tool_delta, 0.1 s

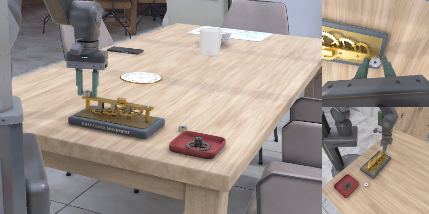R -198 452 1507, 0 100 0, -99 0 13, 33. Base. Camera 1301, 1 31 95, 100 -4 0

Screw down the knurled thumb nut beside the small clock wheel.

R500500500499501445499 B500500500
